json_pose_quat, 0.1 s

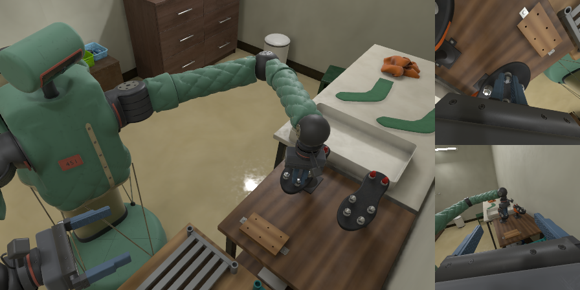R 621 -82 406, 17 98 -7, 98 -17 9, 110. L 676 475 172, 0 0 -100, -77 -64 0, 15. Camera 969 -133 928, -54 48 -70, 66 75 1
{"right": {"position": [0.621, -0.082, 0.406], "rotation": [0.415, -0.540, -0.494, -0.540], "gripper": 0.110}, "left": {"position": [0.676, 0.475, 0.172], "rotation": [0.002, -0.906, 0.423, -0.001], "gripper": 0.015}}

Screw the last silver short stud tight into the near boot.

{"right": {"rotation": [0.415, -0.540, -0.494, -0.541]}, "left": {"position": [0.675, 0.475, 0.172], "rotation": [0.001, -0.777, 0.630, -0.001], "gripper": 0.007}}
